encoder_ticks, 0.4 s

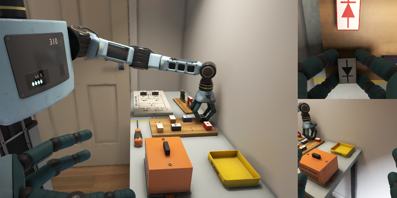R joints -12 5 45 140 -88 89 -134, 383 -258 256, 69 71 -17, 71 -70 -2, 112, tips 19 -66 131, 19 66 131, -19 66 131, -19 -66 131. L joints 66 40 -64 52 70 -86 25, 585 374 41, 0 0 -100, -96 -29 0, 19, tips 19 17 131, 19 -19 130, -19 -17 131, -19 19 131. Torso joints 704. Base. Camera 481 -428 435, -17 91 -37, 98 19 1
1912,2102,2564,3645,1041,3056,529,112,19,-66,131,19,66,131,-19,66,131,-19,-66,131,2799,2506,1314,2644,2846,1066,2335,19,19,17,131,19,-19,130,-19,-17,131,-19,19,131,704,0,0,2048

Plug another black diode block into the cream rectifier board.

1912,2102,2564,3645,1042,3056,529,112,19,-66,131,19,66,131,-19,66,131,-19,-66,131,2832,2537,1330,2699,2853,1005,2343,3,19,-7,119,19,16,111,-19,18,110,-19,-16,111,704,0,0,2048
